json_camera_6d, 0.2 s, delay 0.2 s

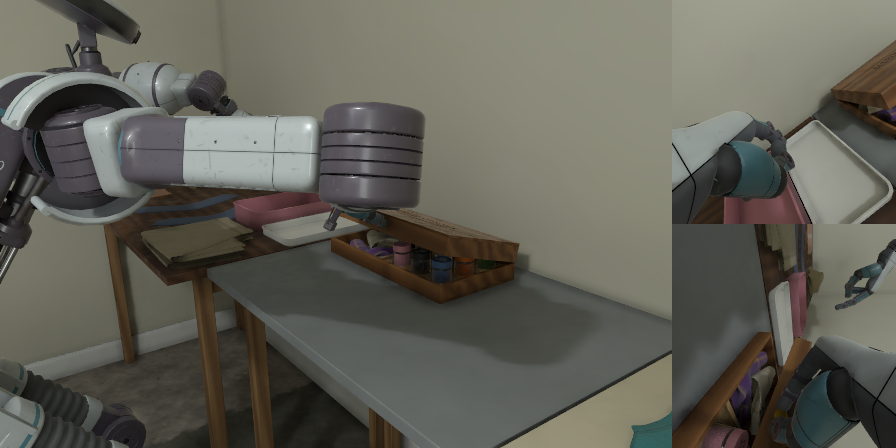R 91 -10 1311, 70 43 57, -54 -21 81, 1, tips 23 43 152, 25 73 153, 9 56 79. L -206 -166 1627, 10 94 31, -89 23 -39, 0, tips 44 -96 117, 41 -136 150, 8 -50 80. Base. Camera 497, -4 -96 -28
{"right": {"position": [0.091, -0.010, 1.311], "rotation": [-0.467, 0.880, -0.084, -0.542, -0.209, 0.814], "gripper": 0.001, "thumb": [0.023, 0.043, 0.152], "index": [0.025, 0.073, 0.153], "middle": [0.009, 0.056, 0.079]}, "left": {"position": [-0.206, -0.166, 1.627], "rotation": [0.441, 0.237, -0.865, -0.891, 0.228, -0.392], "gripper": 0.000, "thumb": [0.044, -0.096, 0.117], "index": [0.041, -0.136, 0.150], "middle": [0.008, -0.050, 0.080]}, "base": [0.000, 0.000, 0.000]}

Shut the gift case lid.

{"right": {"position": [0.089, 0.014, 1.315], "rotation": [-0.394, 0.919, -0.027, -0.542, -0.208, 0.814], "gripper": 0.000, "thumb": [0.028, 0.067, 0.143], "index": [0.028, 0.052, 0.145], "middle": [0.009, 0.056, 0.079]}, "left": {"position": [-0.206, -0.165, 1.627], "rotation": [0.441, 0.237, -0.865, -0.891, 0.227, -0.392], "gripper": 0.000, "thumb": [0.044, -0.096, 0.117], "index": [0.041, -0.136, 0.150], "middle": [0.008, -0.050, 0.080]}, "base": [0.000, 0.000, 0.000]}
